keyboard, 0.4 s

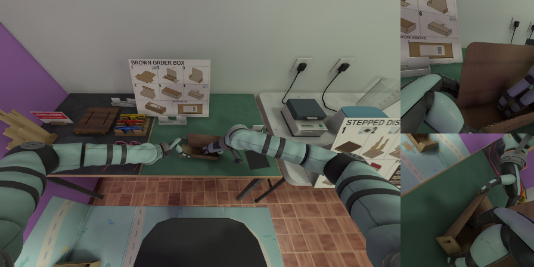R 71 592 315, 15 97 20, -98 13 12, 63, tips 17 17 105, 17 92 103, 3 92 104. L -49 582 333, 78 62 -10, -12 0 -99, 60, tips 12 -3 104, 18 -75 106, 4 -77 105. Base. Head 0 45. Camera 1340, 0 81 59, 100 0 0

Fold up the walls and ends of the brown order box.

R> z18 thumb -4 -28 -1 index 0 -7 3 middle 2 -3 2 L> x2
